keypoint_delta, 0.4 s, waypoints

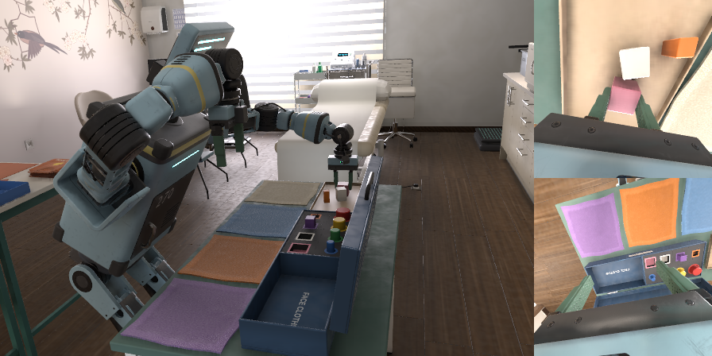R -104 287 1049, 0 100 0, 29 0 96, 110. L 257 616 1675, 0 100 0, -96 0 27, 41. Base. Camera 654, -2 32 95, 100 7 0

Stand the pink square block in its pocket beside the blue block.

R500500500 L499472499506499498495499501 B500500500
